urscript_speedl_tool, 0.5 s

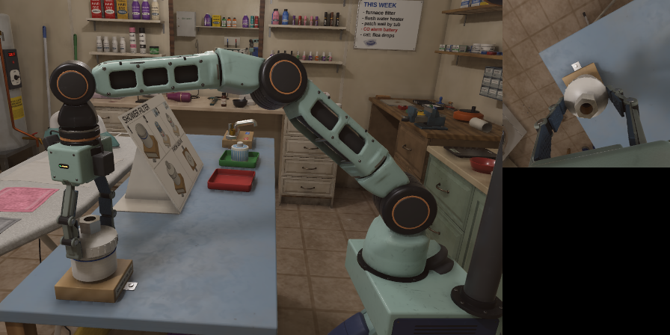R -283 361 638, 0 100 1, 24 -1 97, 88. Base. Camera 1329, 1 32 95, 100 -3 0

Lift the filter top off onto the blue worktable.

speedl(in_tool([0.001, 0.000, -0.003, 0.01, 0.00, -0.81]), a=5)
rq_move(110)
set_base([0.000, 0.000, 0.000])
